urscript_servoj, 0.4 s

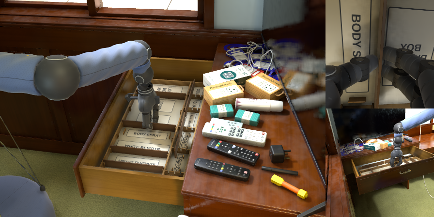R joints 94 29 -112 92 -64 4 82, 823 -106 721, 3 11 -99, 31 94 11, 1, tips 0 -13 176, 15 11 178, -15 10 178. Torso joints 596. Base. Camera 808 -1457 1823, 4 79 -61, 99 -10 -7
servoj([1.6417, 0.5027, -1.9485, 1.6042, -1.1143, 0.0662, 1.4261])
rq_move(254)
set_thumb([0.000, -0.013, 0.176])
set_index([0.015, 0.011, 0.178])
set_middle([-0.015, 0.010, 0.178])
set_torso([0.596])
set_base([0.000, 0.000, 0.0000])

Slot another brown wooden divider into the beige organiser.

rq_move(225)
set_thumb([0.000, -0.021, 0.176])
set_index([0.015, 0.019, 0.178])
set_middle([-0.015, 0.019, 0.178])
set_base([0.000, 0.000, -0.0001])
